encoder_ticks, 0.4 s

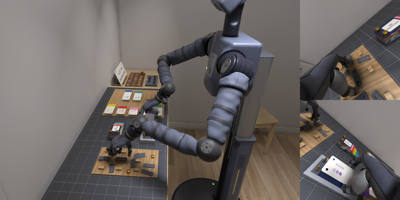R joints 61 23 -100 115 20 -91 101, 428 -20 100, 0 -1 -100, 100 -5 0, 55, tips 15 12 124, 24 82 126, 6 82 125, -10 41 60, -22 41 54. L joints 23 38 -39 97 22 -61 37, 559 237 59, 0 0 -100, -100 4 0, 67, tips 15 -6 124, 24 -88 126, 6 -88 125, -10 -40 66, -21 -39 59. Torso joints 876. Base. Camera 390 1066 802, 3 -88 -47, -100 -3 0
2743,2310,910,3358,2277,1018,3200,55,15,12,124,24,82,126,6,82,125,-10,41,60,-22,41,54,2313,2482,1606,3149,2300,1350,2470,67,15,-6,124,24,-88,126,6,-88,125,-10,-40,66,-21,-39,59,876,0,0,2048

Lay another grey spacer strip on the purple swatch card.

2740,2303,911,3352,2275,1018,3199,40,15,17,124,24,79,125,6,79,125,-11,42,59,-21,41,54,2313,2481,1605,3148,2299,1352,2470,67,15,-6,124,24,-88,126,6,-88,125,-10,-41,65,-22,-39,60,876,0,0,2048
